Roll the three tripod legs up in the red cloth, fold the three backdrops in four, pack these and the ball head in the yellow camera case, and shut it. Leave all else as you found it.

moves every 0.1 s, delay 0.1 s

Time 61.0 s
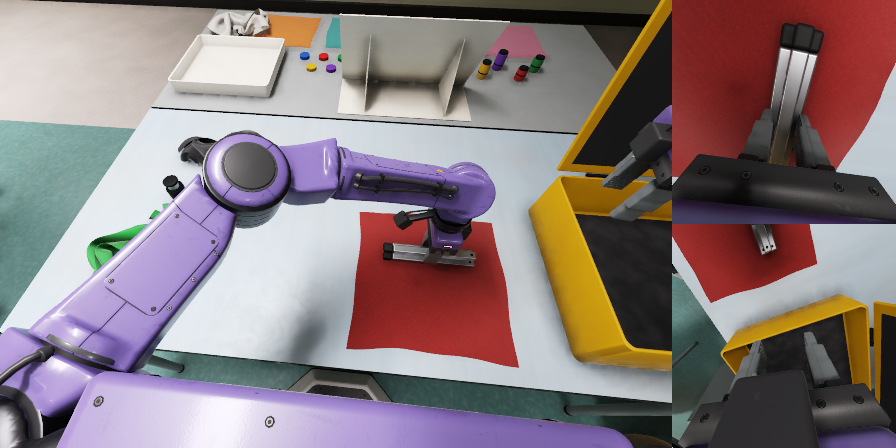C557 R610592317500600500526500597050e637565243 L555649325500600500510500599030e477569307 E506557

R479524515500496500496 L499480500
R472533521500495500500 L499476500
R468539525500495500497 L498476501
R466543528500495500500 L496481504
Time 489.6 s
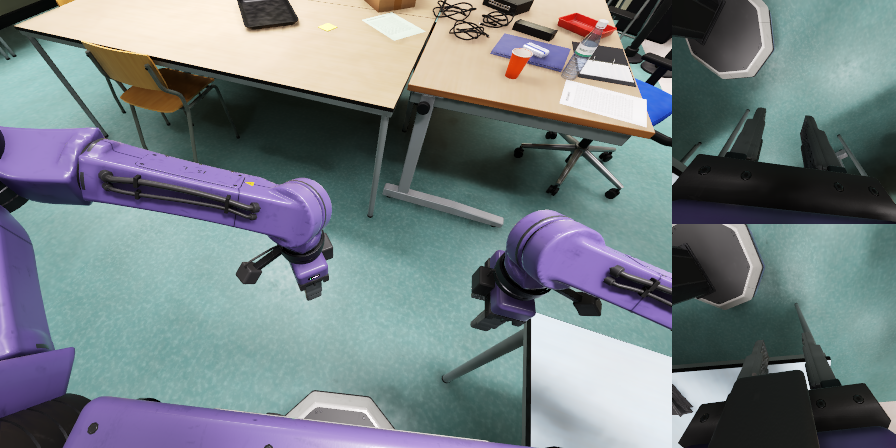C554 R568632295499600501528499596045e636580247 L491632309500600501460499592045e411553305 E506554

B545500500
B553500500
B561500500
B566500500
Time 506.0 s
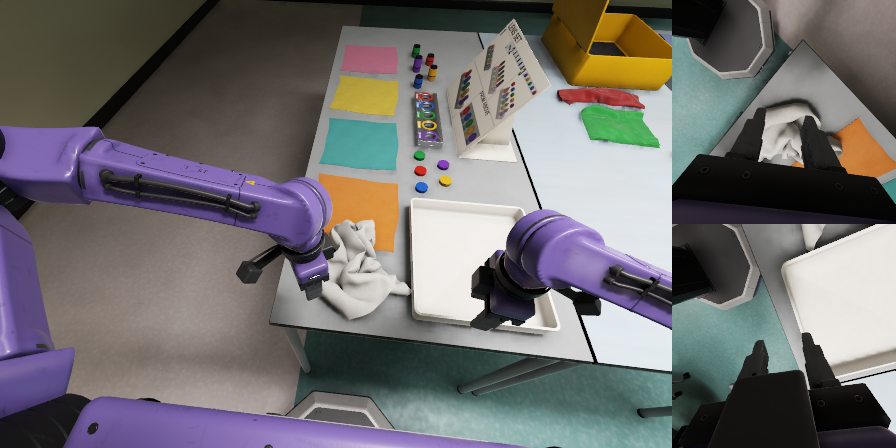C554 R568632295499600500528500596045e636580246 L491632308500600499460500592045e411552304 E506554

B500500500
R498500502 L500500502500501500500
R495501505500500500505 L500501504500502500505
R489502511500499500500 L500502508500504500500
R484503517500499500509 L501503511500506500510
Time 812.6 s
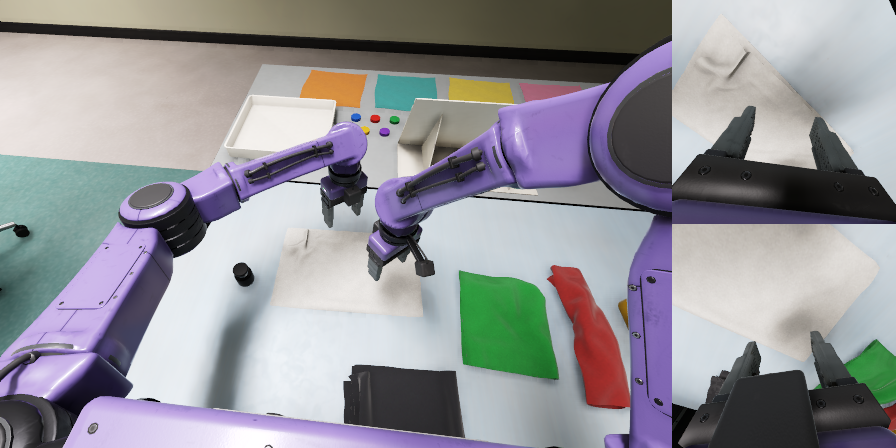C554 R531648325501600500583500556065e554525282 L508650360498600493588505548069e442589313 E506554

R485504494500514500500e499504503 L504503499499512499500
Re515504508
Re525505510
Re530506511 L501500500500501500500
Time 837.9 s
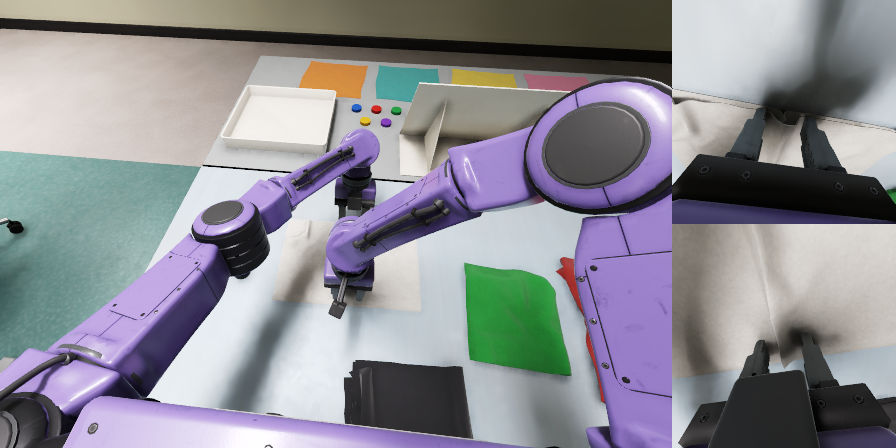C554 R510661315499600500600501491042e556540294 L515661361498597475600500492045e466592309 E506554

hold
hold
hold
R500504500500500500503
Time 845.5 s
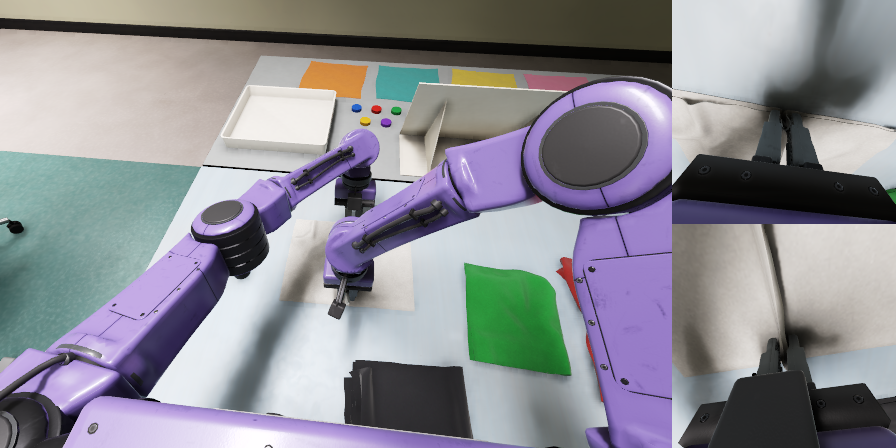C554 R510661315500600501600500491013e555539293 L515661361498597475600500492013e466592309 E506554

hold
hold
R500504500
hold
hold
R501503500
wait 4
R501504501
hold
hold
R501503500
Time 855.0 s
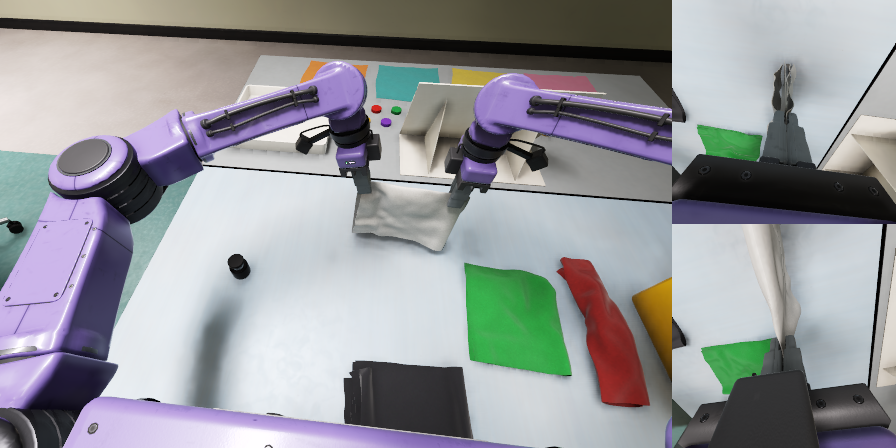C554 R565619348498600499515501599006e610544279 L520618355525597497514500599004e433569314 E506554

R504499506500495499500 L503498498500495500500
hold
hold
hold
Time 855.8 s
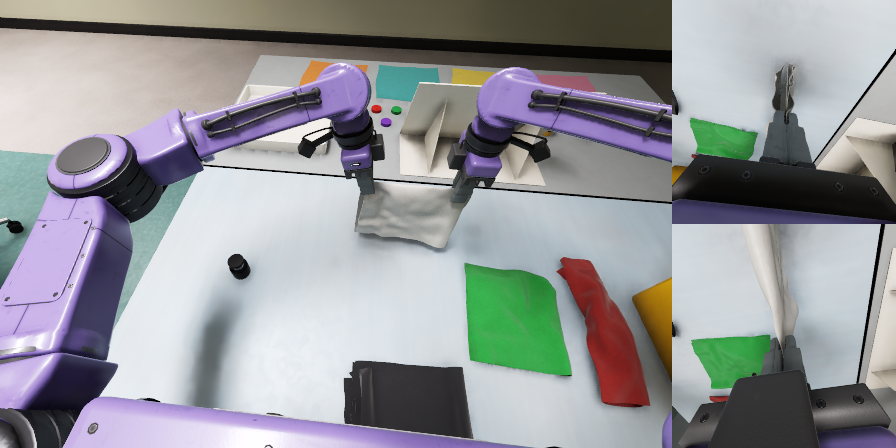C554 R566618350499600499509501600006e610545280 L521617354525597498508500600004e434569314 E506554

hold
hold
hold
hold
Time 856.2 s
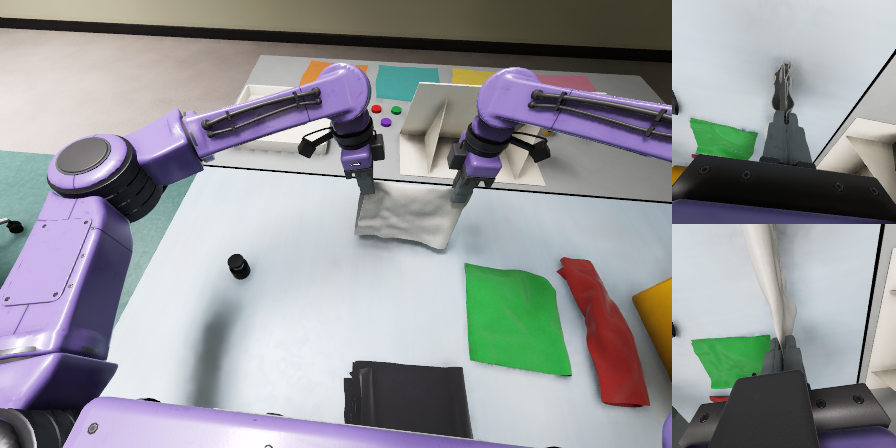C554 R566618350499600499509501600006e610545280 L521617354525597498508500600004e434569314 E506554

hold
hold
hold
hold
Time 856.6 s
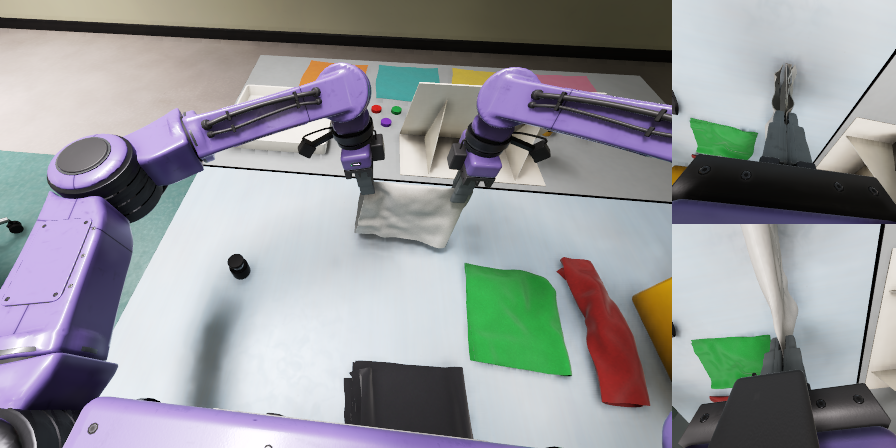C554 R566618350499600499509501600006e610545280 L521617354525597498508500600004e434569314 E506554

hold
hold
R499501498 L500502498
R499504496 L500505496
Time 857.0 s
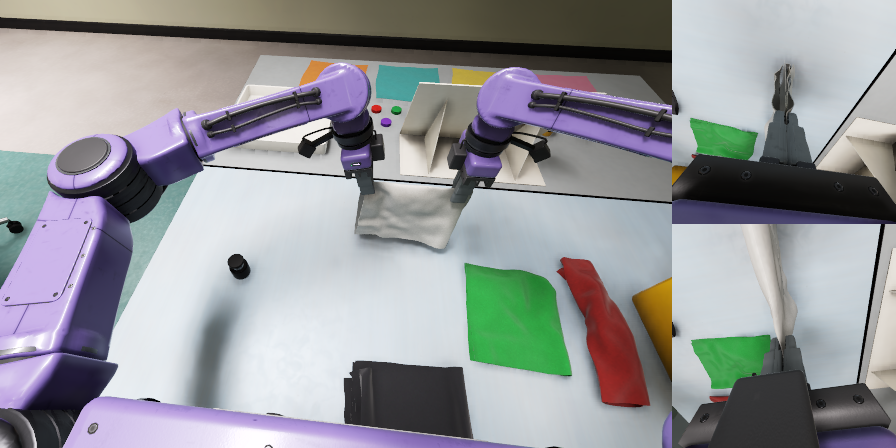C554 R566618350499600499509501600006e610545280 L521617354525597498508500600004e434569314 E506554

R499508491501500500500 L499510492
R500512487 L499513489
R499516483 L499517484500501499500
R498519480501500500500 L499520481
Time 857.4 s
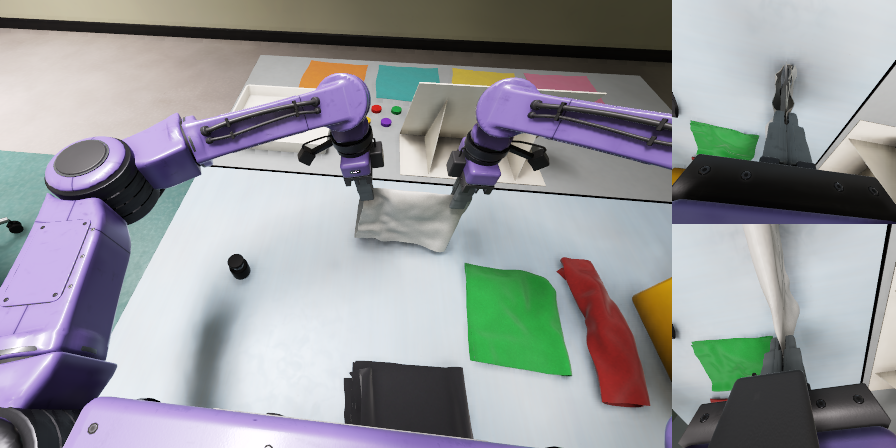C554 R566621347499600500510500600006e611545279 L521620351525597498508500600004e432570314 E506554

R498520478 L498521479e489513499
R498520476e513507491 L498521478499500500500
R498520476 L498520476
R497520475 L497519476
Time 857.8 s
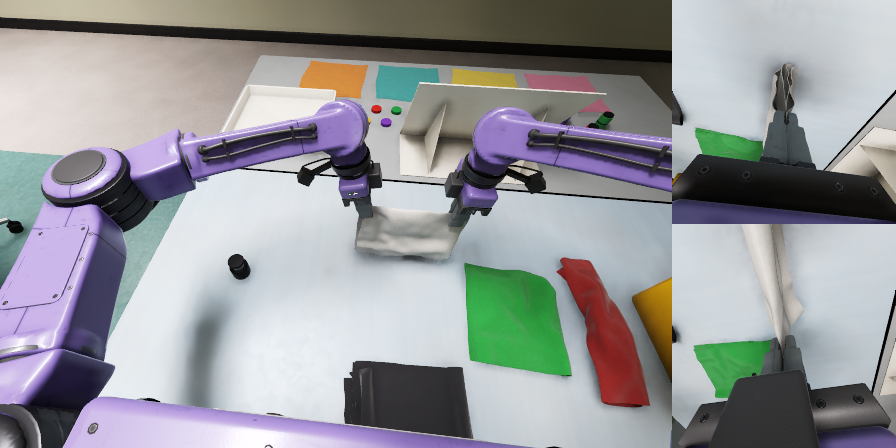C554 R565628340499600501510499600006e614547277 L520627345526597498509500600004e429573314 E506554

R497519475 L497519475
R497518475 L497518475
R497518475 L497518474
R497518475 L498518474e490509497
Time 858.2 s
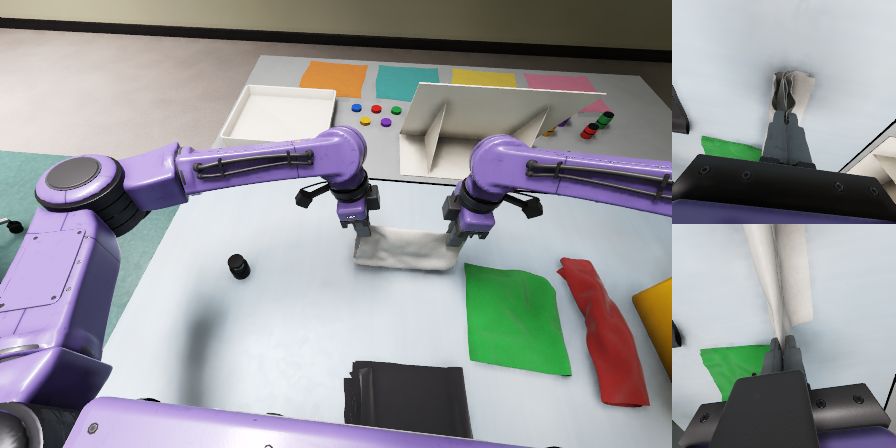C554 R564634332499600501510499600006e618549274 L519633337526597498509500600004e426575313 E506554

R498519475 L497518474
R498518475 L497519474
R497518475 L497518474
R497518475e508508494 L497518475
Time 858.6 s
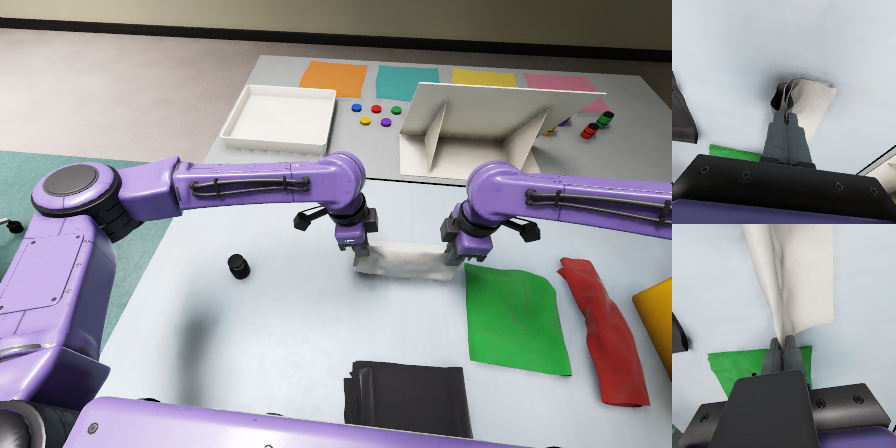C554 R564640324499600501510499600006e620550272 L518639328526597497509500600004e423578312 E506554

R497519475 L498518475
R498519475 L497519475
R498519475 L498518475e495512497
R497518475 L497518475e495513497
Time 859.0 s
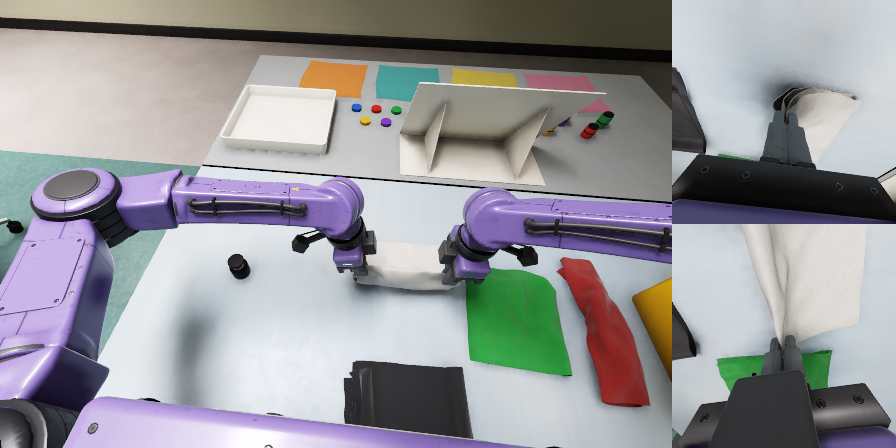C554 R563646316499600501510499600006e622552270 L517645320526597497509500600004e421580311 E506554

R497518474 L497518475e495512497
R497518474 L497518475
R497517475 L497518474
R498517475 L498517475
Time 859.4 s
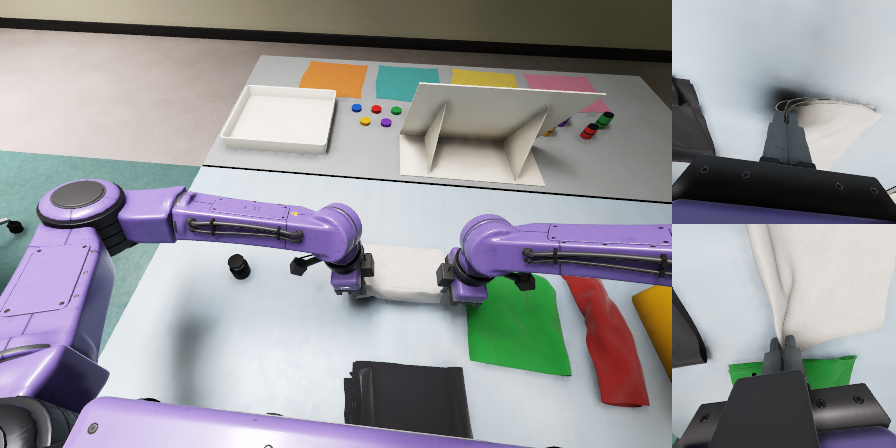C554 R562652307499600501510499600006e624554269 L517652312526597497509500600004e420584310 E506554

R497516476e505510497 L497516476
R498514478e505510497 L498513479
R498511483e502508499 L498510483
R499507489 L499507488
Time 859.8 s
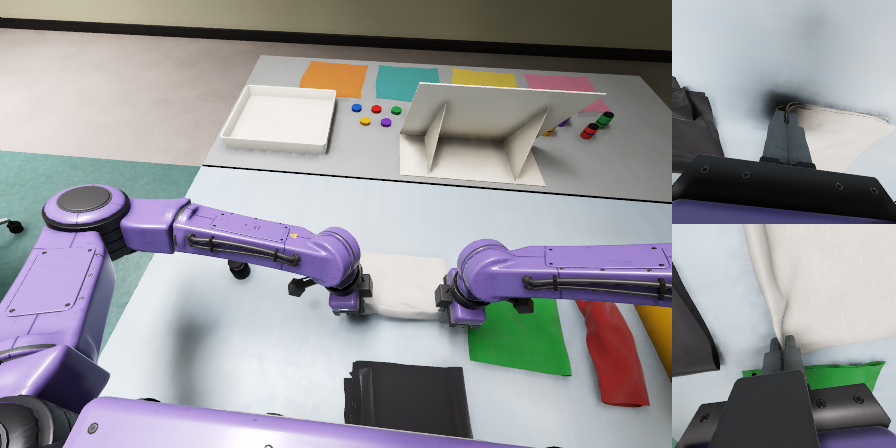C554 R561657300499600501510500600006e625557269 L516657305526597497509500600004e420586310 E506554

R499504494
hold
hold
hold
R500500498500501500510 L500500498500500500510
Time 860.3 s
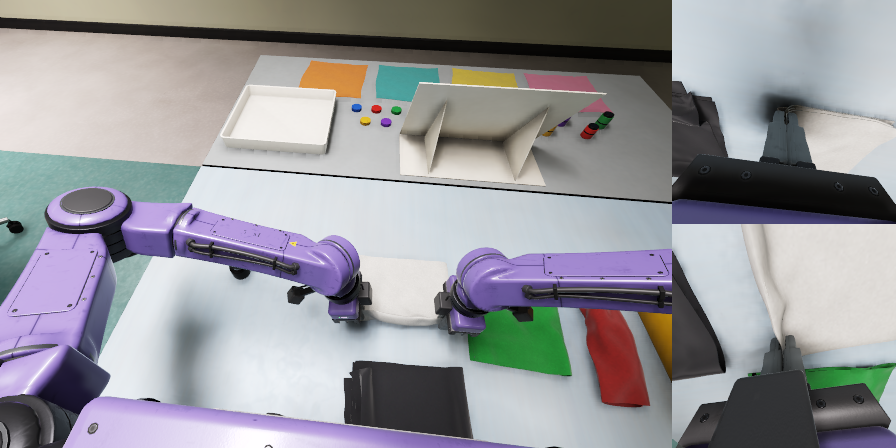C554 R561659298499600501510500600006e625558268 L516658302526597497509500600004e420587310 E506554

R500500497500501500517 L500500497500500500520
R500499494 L500500494
R500499491500500500504 L499500492501500500503
R500499488 L499500489
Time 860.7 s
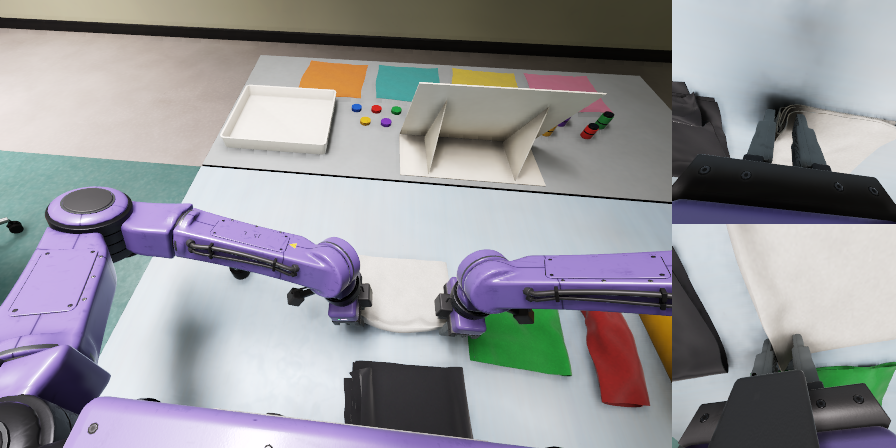C554 R561659296499600501511500599027e625558268 L516658301526597497509500600027e420587310 E506554

R499499486 L499499486
R499499485 L499499485e499504499
R498499485499500500500 L498499485e499503499
R499497488497500500500 L498497488
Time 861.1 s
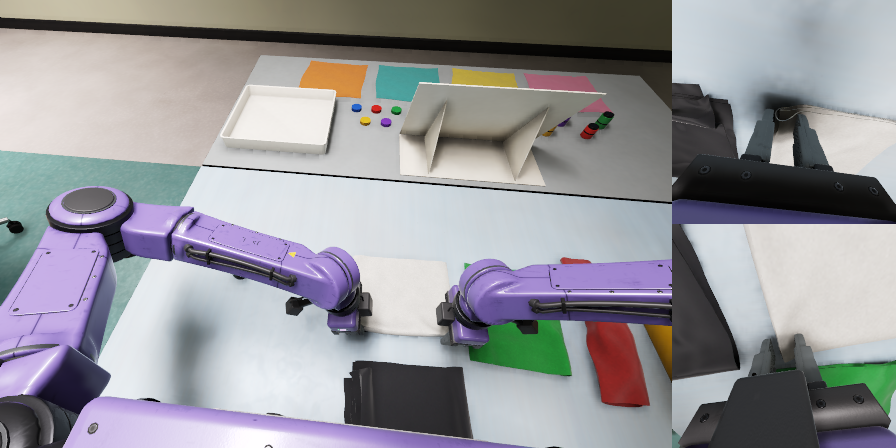C554 R560658292499600501510500599027e626558266 L515658297526597498509499600027e420587310 E506554

R499492492495500500504 L499493492500500500504
R500482495493500500500 L500482496
R500473497491500500500e503489491 L500473498499500500503
R500470498492500501500 L500470499
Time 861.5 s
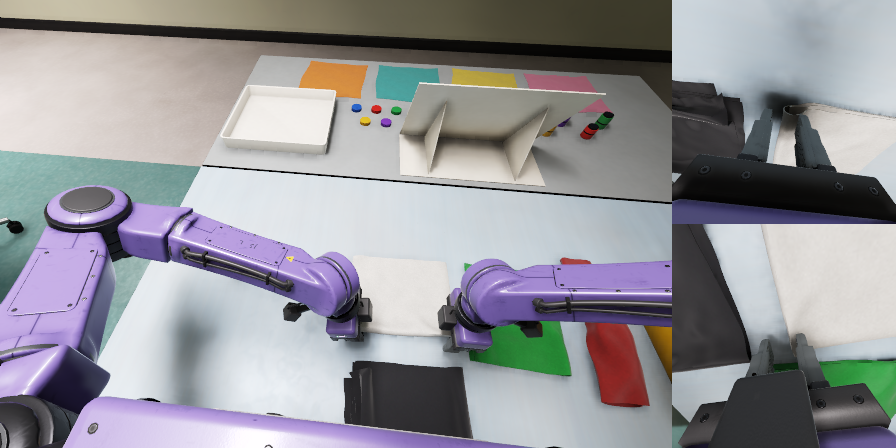C554 R560655289499600495511505599031e627557265 L515655294526597498509500600032e420586310 E506554

R499473499493500500500 L500474499
R499483499 L500483499500500500500
hold
hold
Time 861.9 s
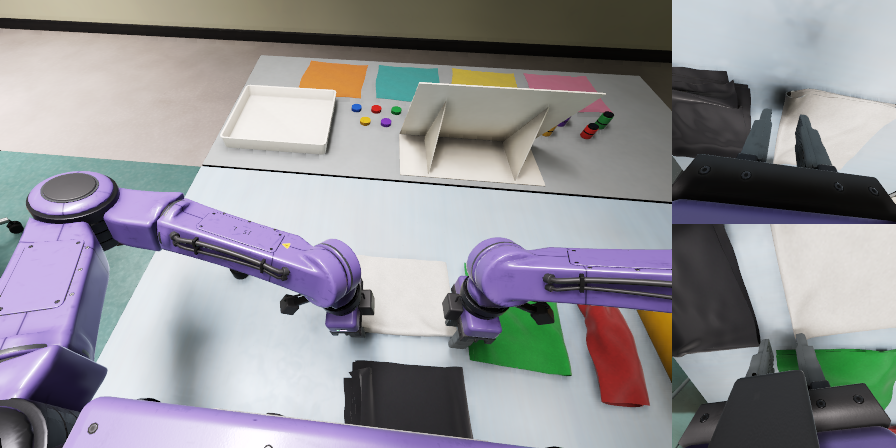C554 R560647289499599488510512599031e627553263 L515647294526597498509500600032e419581311 E506554

hold
hold
R502496502500503500503 L496496502500500501503e496499499
R503492504500505500504 L490491505500500502510e492497497
R506484509501510499500 L479481510500500503500
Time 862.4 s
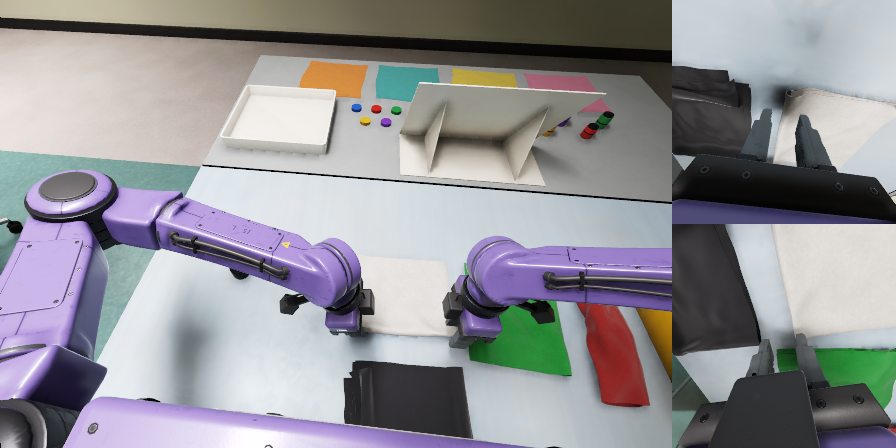C554 R560647289499599488511512599034e627553263 L515646294526597498509500600035e419580311 E506554

R507477512501514499503 L470473514501500505507
R509473514501517498500 L463468518501501506500
R510471515501519498500 L459469520501501507507e469476484
R511472514502519498500 L457475522500501507500e466483481
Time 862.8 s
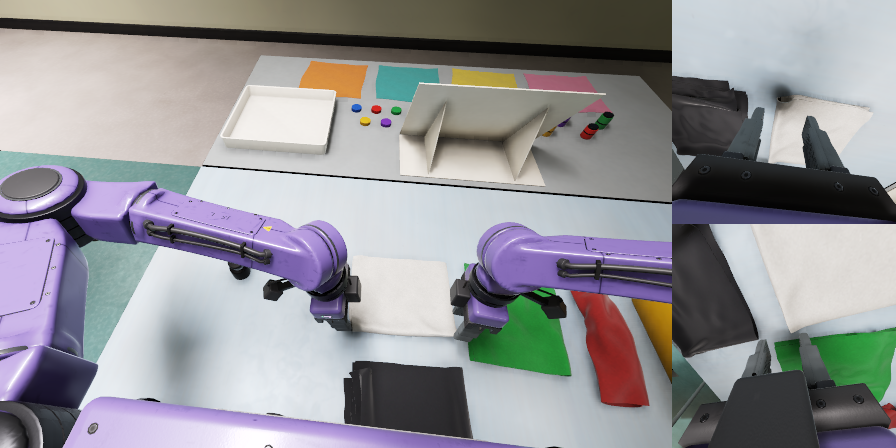C554 R562641292498599489524511596038e628550259 L507639298522598499509499600049e412575308 E506554

R511473514502520498506 L456483523500501507500e468490480
R511474513502520498500 L455491523500501507500
R511475513502520498504 L454496522500500506504
R511477512502520498500e502495488 L453500523500500506500
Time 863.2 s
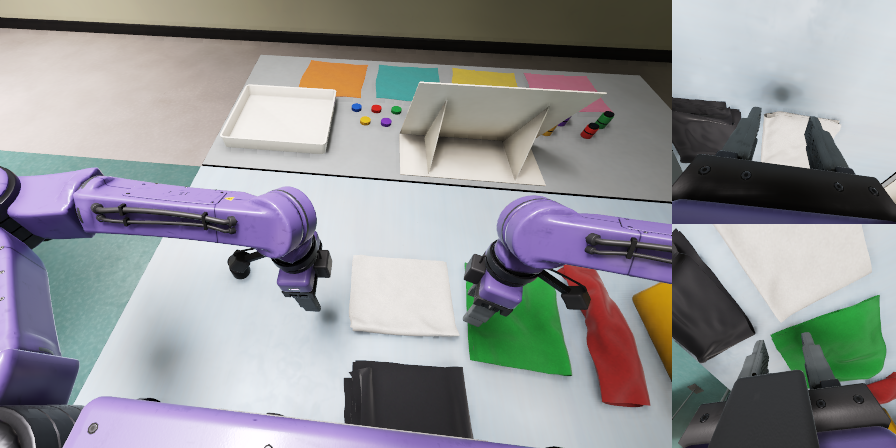C554 R566631297498600492545508589044e629547253 L493632305515599499510500599056e401570302 E506554

R511478511502520498504 L453500523501500505500
R511479511502520498500 L453501524501500505500
R511479510502519499503 L453501524501500505504
R511480510503519499500 L453502524500500505500e479503476
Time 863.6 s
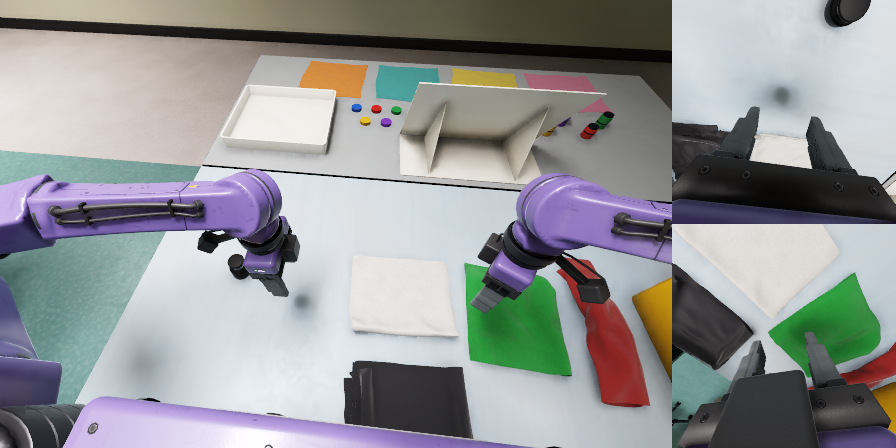C554 R570624301498600494564506576052e630545249 L478632313509600499510500599060e391570293 E506554

R511481509503520499504 L452502524500500505500e482505477
R511483508503519498500 L453502524500500505500e483507478
R510485506502518498500 L455502523501500505500
R508489505501515499500e501499494 L463502519501500504500
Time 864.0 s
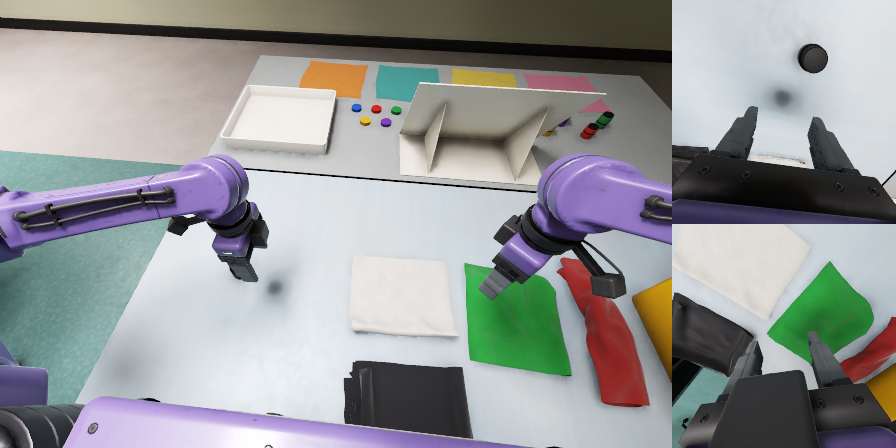C554 R573618303498600498578503563059e630544245 L464632320505600499510500599064e384571285 E506554

R506492504501511499500e502503496 L473502514501500503503
Re503505498 L484501508
hold
L498500501500500501500
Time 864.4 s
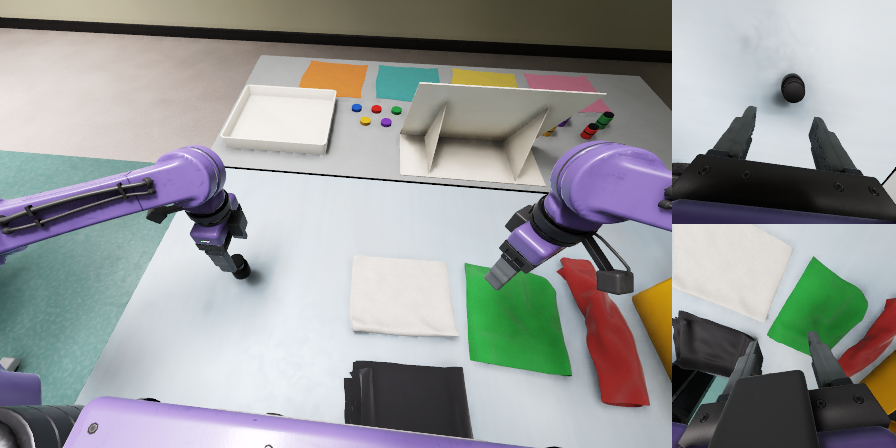C554 R575614305499600500587501549059e631544244 L452633326501600500510500599067e381572281 E506554

hold
hold
L500500500
hold
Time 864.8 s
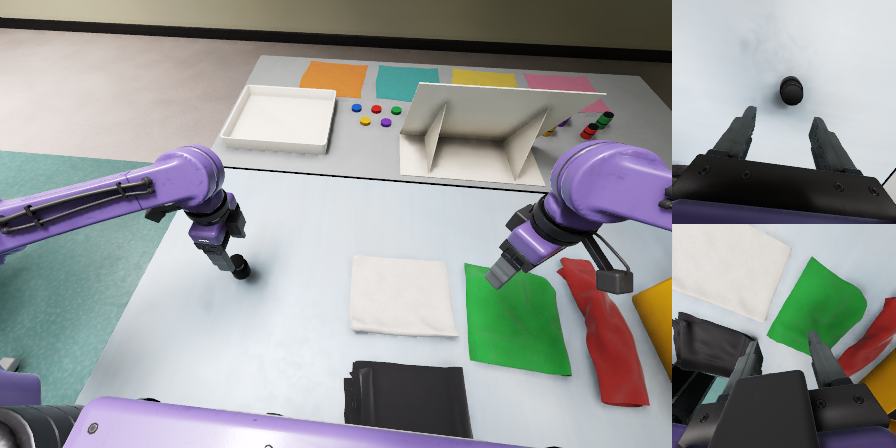C554 R576615305500600500588501548059e631544244 L452633326500600500510500599067e381572281 E506554

hold
L499503501
L498508502
L495516505
L493523506500500500497
L492529507
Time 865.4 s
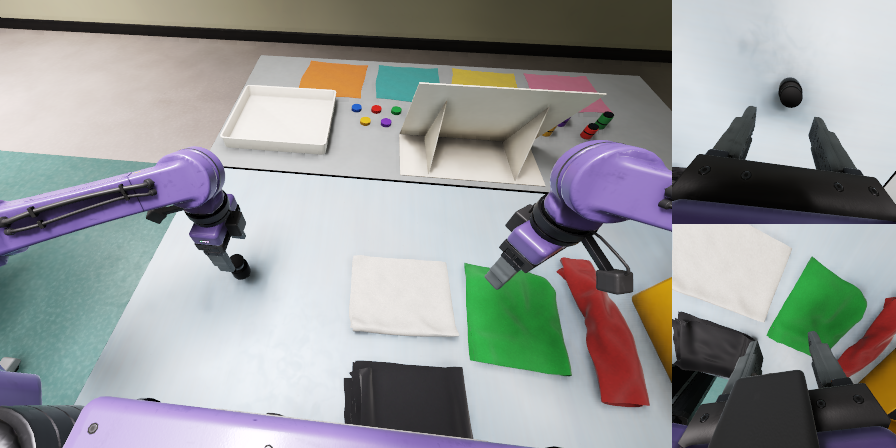C554 R576615305500600500588501548059e631544244 L451635327500600500511500599067e381573281 E506554

L493531506
L495531505
L497530503
L499529502
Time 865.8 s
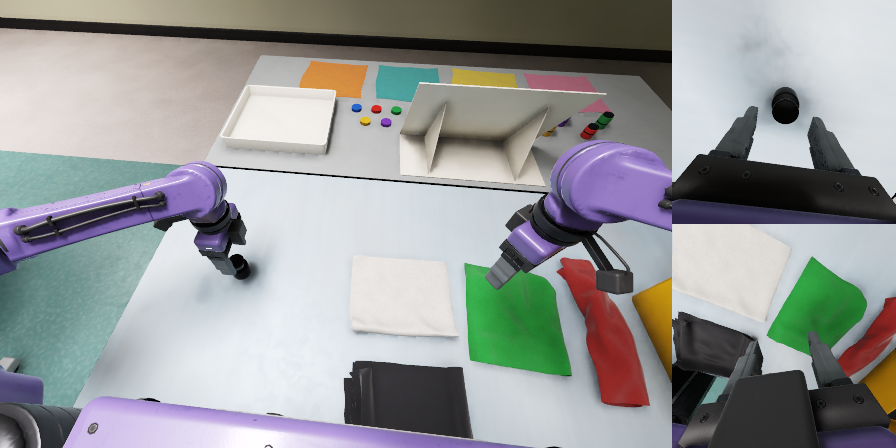C554 R576615305500600500588501548059e631544244 L449645329500600500510500599064e382575281 E506554

L499527501
L500523500
L500518500
L500513500
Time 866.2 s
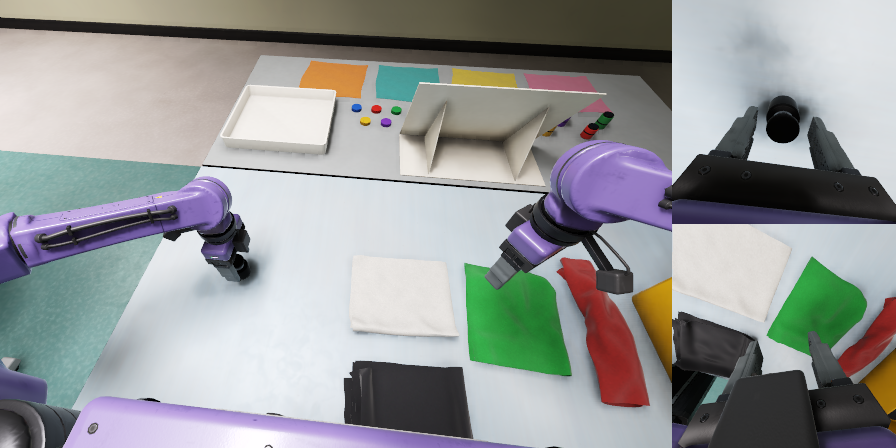C554 R576615305500600500588501548059e631544244 L448654329500600500511500599064e382577282 E506554

L500509500
hold
L500502500
hold
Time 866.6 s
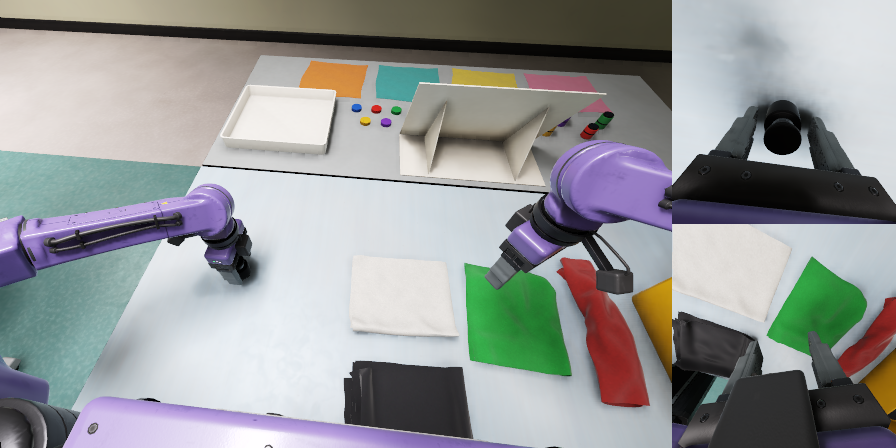C554 R576615305500600500588501548059e631544244 L448658330500600500510500599064e383578283 E506554

hold
hold
L500500500500500500494
hold
hold
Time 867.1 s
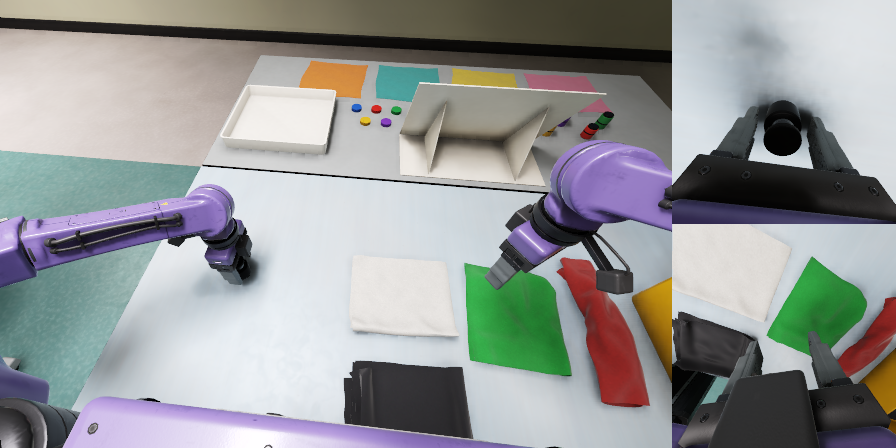C554 R576615305500600500588501548059e631544244 L448658330500600500510500599058e383578283 E506554

L500500500500500500494
hold
L500499500500500500494
hold
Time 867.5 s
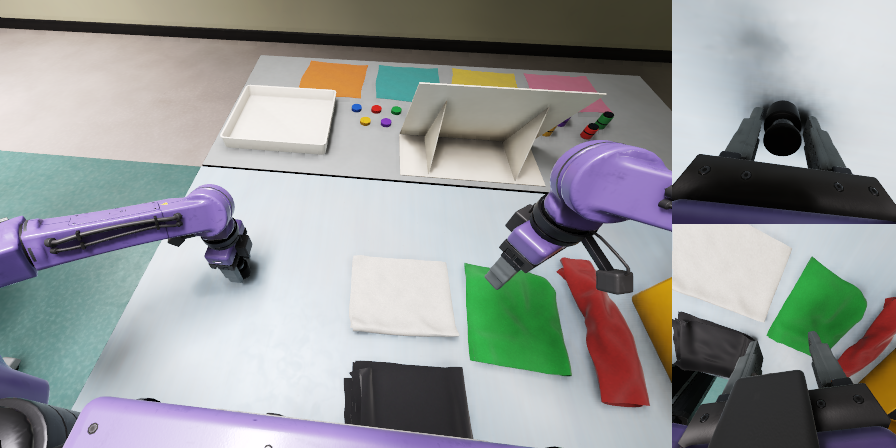C554 R576615305500600500588501548059e631544244 L448658330500600500510500599046e383578283 E506554

L500500500500500500494
hold
L500500500500500500494
hold
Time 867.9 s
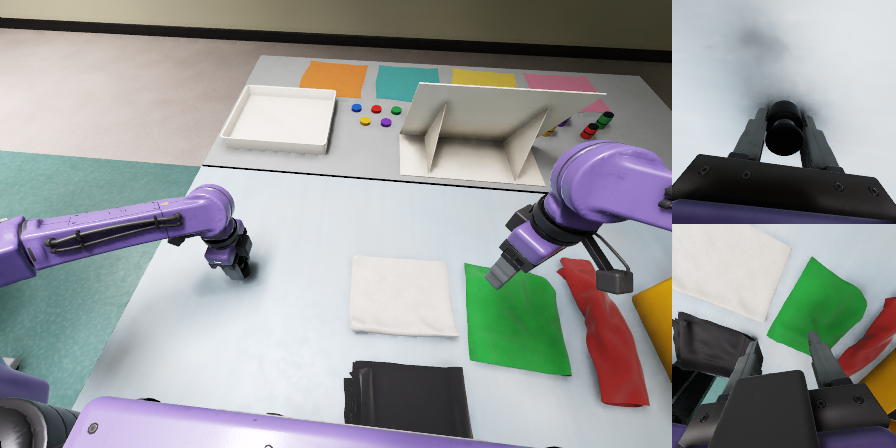C554 R576615305500600500588501548059e631544244 L448658330500600500510500599041e383578283 E506554

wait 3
L500498499
L500494499
L500487499
L500480500
L500474500e496494495
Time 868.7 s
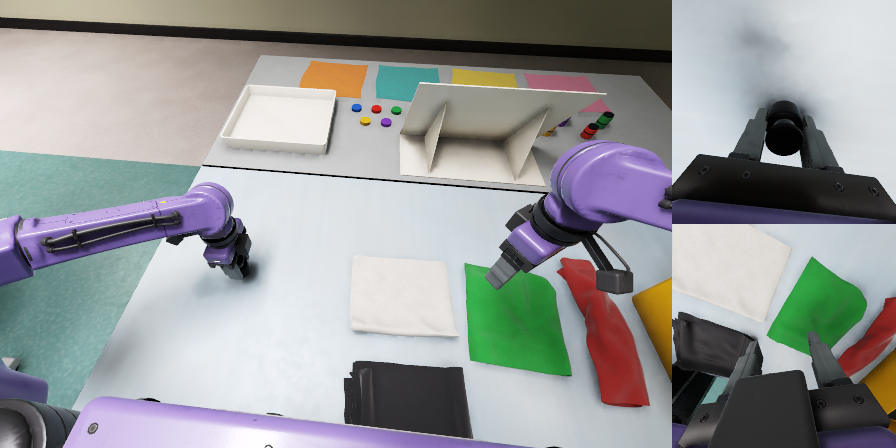C554 R576615305500600500588501548059e631544244 L448655329500600500510500599041e383578282 E506554

L500469500500499500500e496493495
L502465499500498500500e497492496
L504463499500496500500e499491498
L508462498499495500500
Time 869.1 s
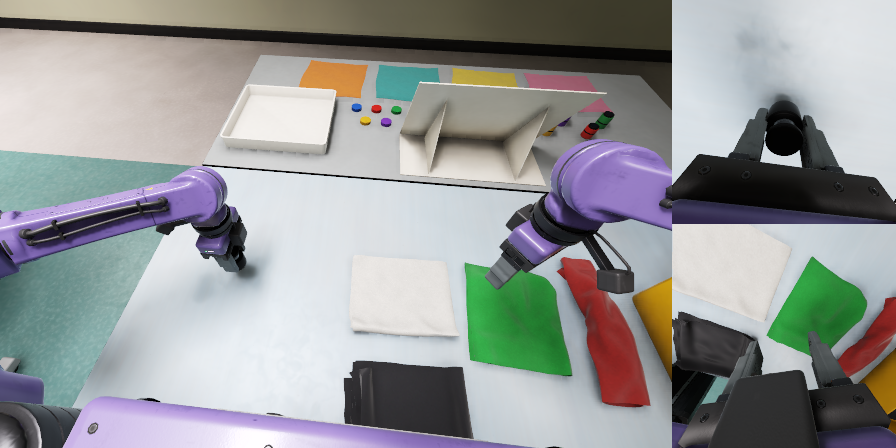C554 R576614305500600500588501548059e631544244 L449645329500600501509499600041e382575281 E506554

L512461498499494500500
L517461497499494500500
L521459497500494500500
L526458496500494500500
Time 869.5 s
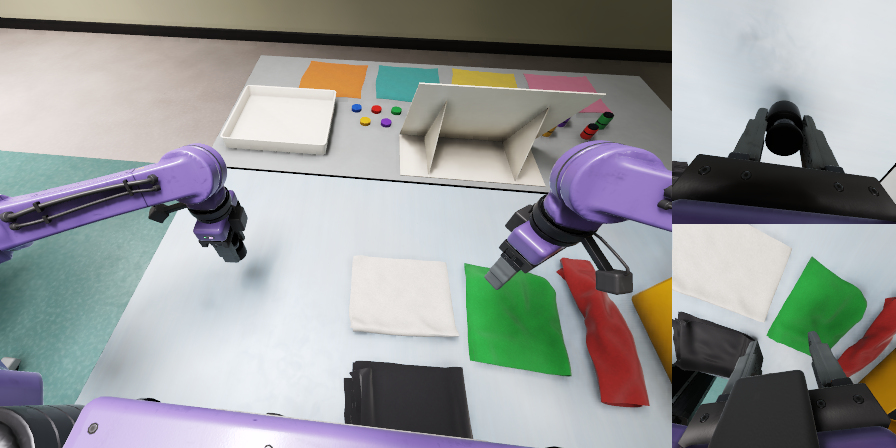C554 R576615305500600500588501548059e631544244 L453633328500600500503500600041e382572282 E506554

L529458496500494500500
L529460495500494500500e518482519
L528464496500495500500
L522472497500496500500
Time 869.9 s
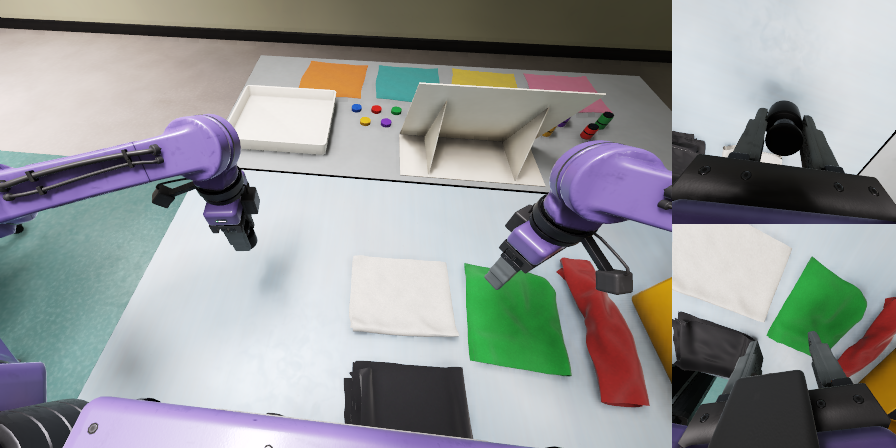C554 R575615305500600500588501548059e631544244 L462620327500600500496500600041e386566287 E506554

L516480498
L509489498
hold
hold
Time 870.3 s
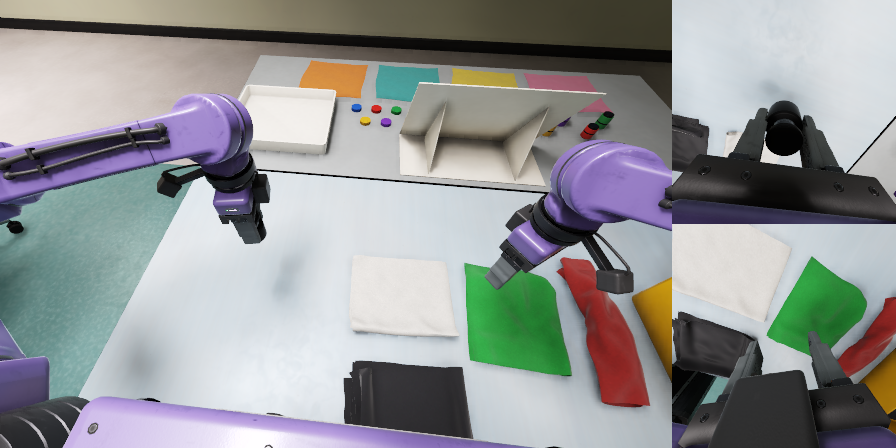C554 R575614305500600500588501548059e631544244 L467613326500600500493500600041e390561291 E506554

hold
B499500500
B492500500
B478500500
B462500500
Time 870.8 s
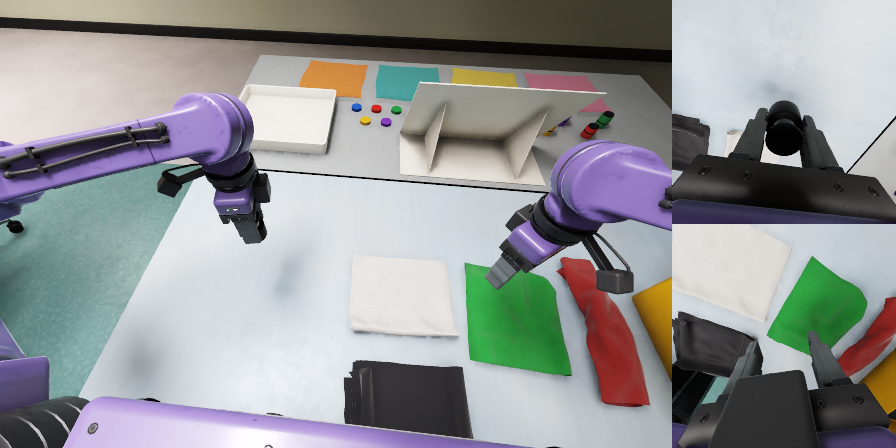C554 R575615305500600499588501548059e631544243 L467613326500600500493500600041e390561290 E506554

B449500500
B441500500
B440500499
B444500499
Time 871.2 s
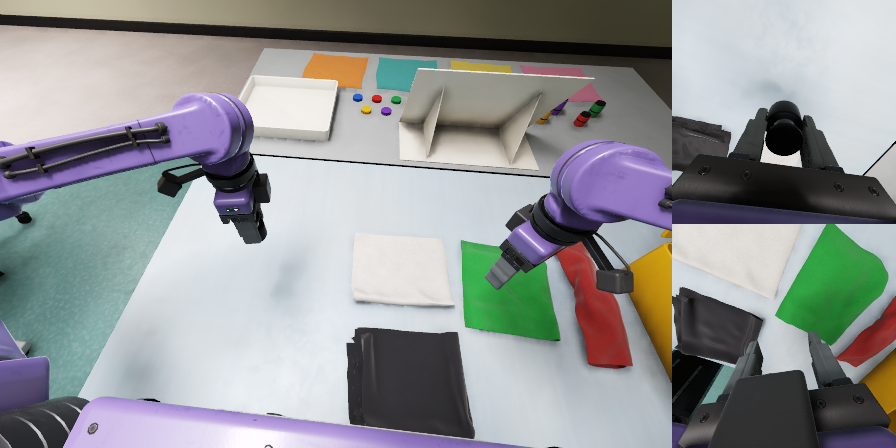C554 R576615305500600499588501548059e630544240 L467613326500600500493500600041e390561288 E506554

B453500500
B465500500
B481500500
B494500497
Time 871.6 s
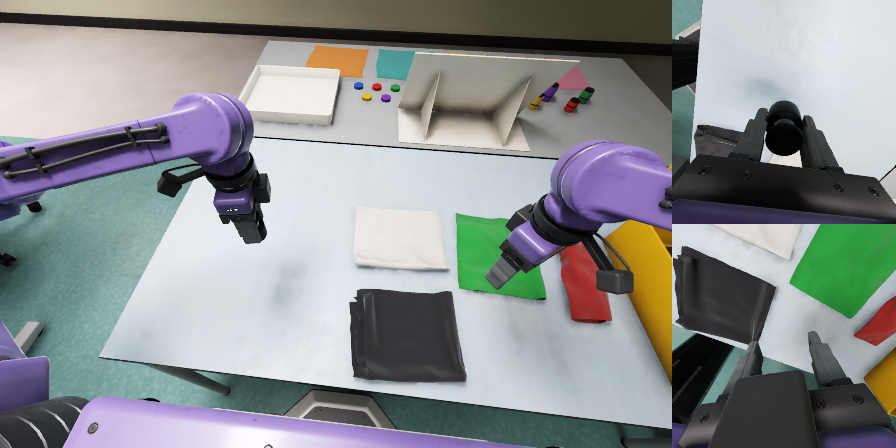C554 R576614306500600500588500548059e631544243 L467613327500600501493499600041e390561290 E506554

B501500492
R501501503 B501500485
B501500477
B500500469
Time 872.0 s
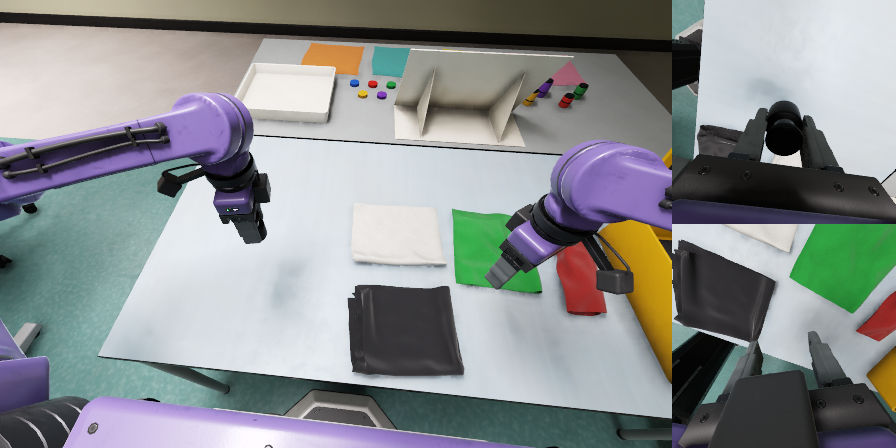C554 R576615305500600499588501548059e631544243 L467613326500600500493500600041e391561290 E506554

R501499498 B500500461
R501501500500501500500 L501500501 B500500454
B500500448
B500500442
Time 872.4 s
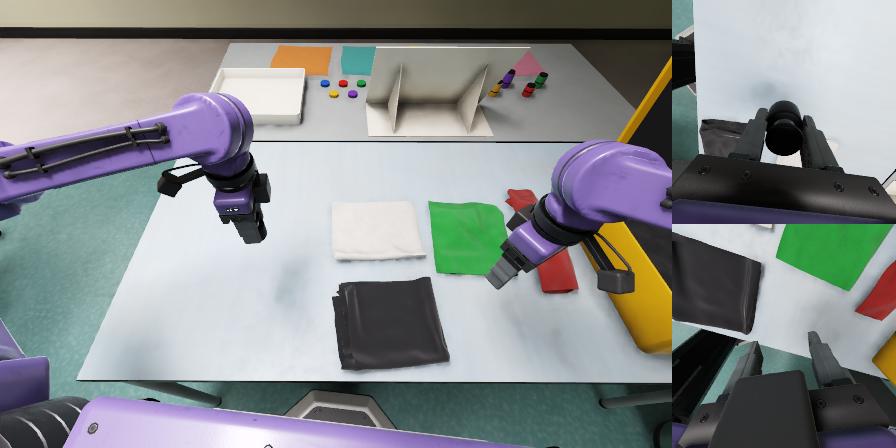C554 R576614305500600500588501548059e631544244 L467613326500600500493500600041e391561291 E506554

L501499499 B500500437
B500500431
L501499500 B500500426
R501500499 B500500422
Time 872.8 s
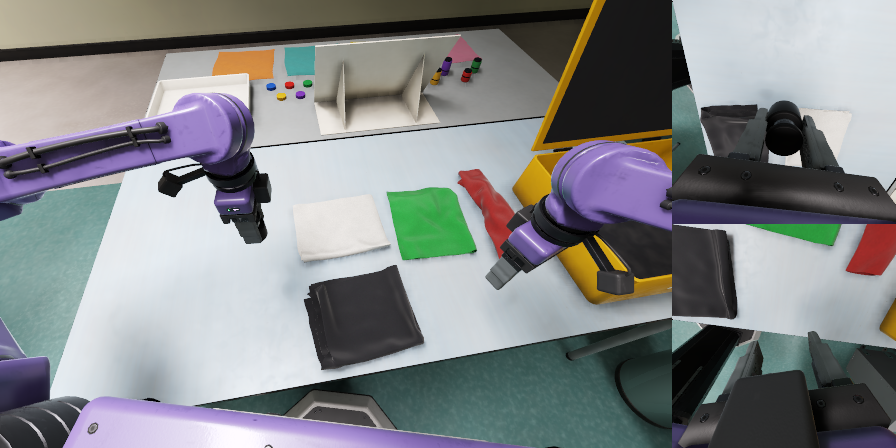C554 R576615305500600500588500548059e631544244 L467613326500600500493500600041e391561291 E506554

B500500418
B500500415
B500500413
B500500412
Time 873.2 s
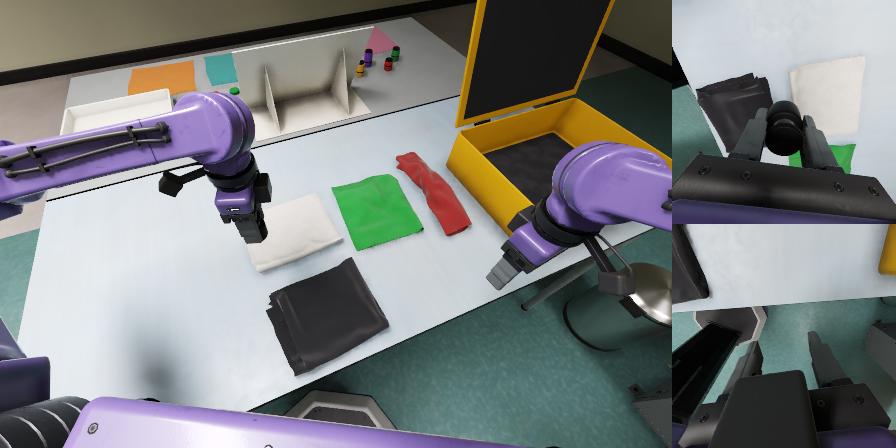C554 R576615305500600500588501548059e632545239 L467613326500600500493500600041e393561294 E506554

B500500411
B500500410
B500500410
B500500411
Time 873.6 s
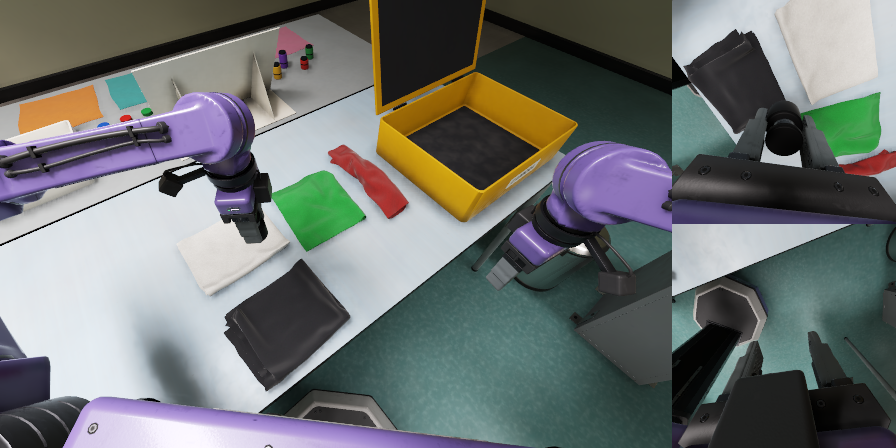C554 R576615305500600500588501548059e631545243 L467613326500600500493500600041e391561291 E506554

B500500413
B500500415
B500500418
B500500422
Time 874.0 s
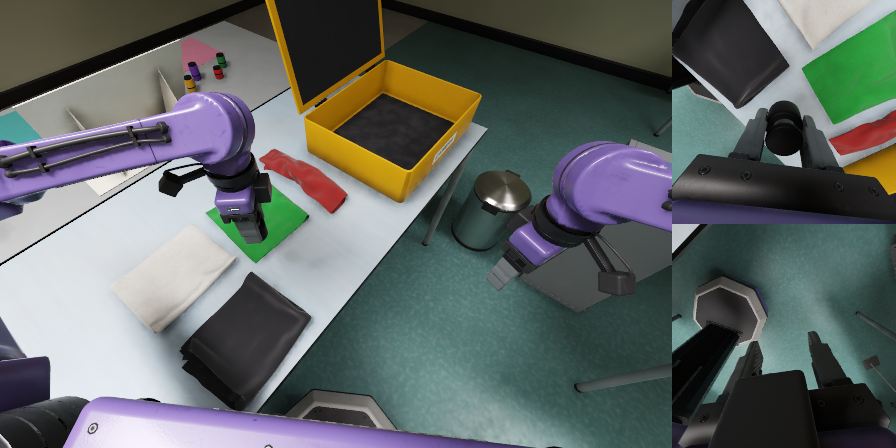C554 R576615305500600500588501548059e631545243 L467613326500600500493500600041e391561291 E506554

R500499500 B500500427
B500500431
B500500436
R499500500 B500500442
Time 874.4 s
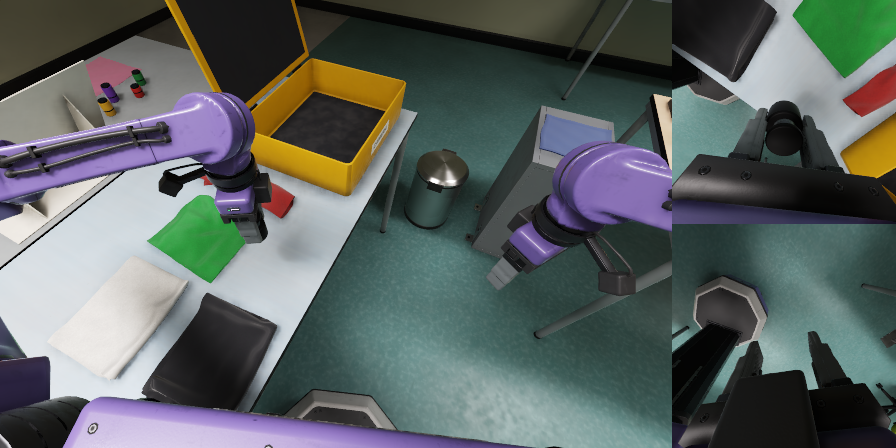C554 R576614305500600500588501548059e631545243 L467613326500600500493500600041e391561291 E506554

B500500449
R499500500 B500500456
B500500462
L499500500 B500500469
